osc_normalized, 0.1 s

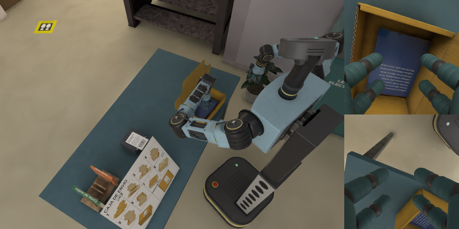R 352 -300 980, 11 0 -99, -70 71 -7, 28, tips 19 -22 131, 19 22 131, -19 22 131, -19 -21 131. L 444 48 939, 13 4 -99, 86 49 14, 43, tips 18 29 131, 19 -29 131, -19 -29 131, -19 30 131. Base. Camera -122 675 2121, 44 -32 -84, -63 -77 -4

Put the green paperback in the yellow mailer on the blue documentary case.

[0.000, 0.000, 0.000, 0.000, 0.000, 0.000, 0.50, 0.000, 0.000, 0.000, 0.000, 0.000, 0.000, 0.000, 0.000, 0.000, 0.000, 0.000, 0.000, -0.018, 0.108, 0.045, -0.008, 0.001, 0.109, 0.29, 0.000, 0.000, 0.000, 0.000, 0.021, -0.006, 0.000, 0.021, -0.006, 0.000, -0.024, -0.006, 0.000, 0.000, 0.000]
